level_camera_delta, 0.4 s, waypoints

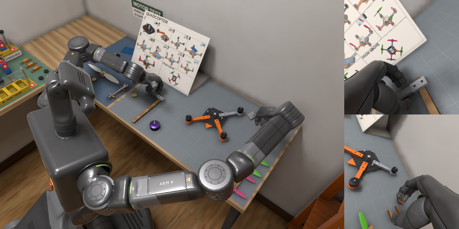R 343 794 614, 0 100 0, 5 0 100, 32, tips 15 23 124, 24 70 125, 7 70 125, -10 40 66, -21 39 60. L -89 902 920, -1 100 1, -64 0 -77, 32, tips 15 -23 125, 24 -70 125, 6 -70 126, -10 -41 66, -22 -39 60. Base. Camera 935, 0 76 65, 100 0 0

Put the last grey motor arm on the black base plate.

R500500500500500500499t500500500m500500500r500500499l500500500 L500512500498500499499t500499499i500500500m499500499r500500499l500500500 B500500500
